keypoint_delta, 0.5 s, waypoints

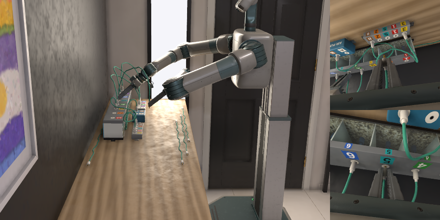R -282 685 2560, -74 67 -1, 1 0 -100, 12. L -76 647 2273, -75 65 12, -16 0 -99, 12. Base. Camera 827, 0 29 96, 100 -1 0

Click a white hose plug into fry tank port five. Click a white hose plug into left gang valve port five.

R500530502512512492512512516 L499501500503500513499500489 B500501500
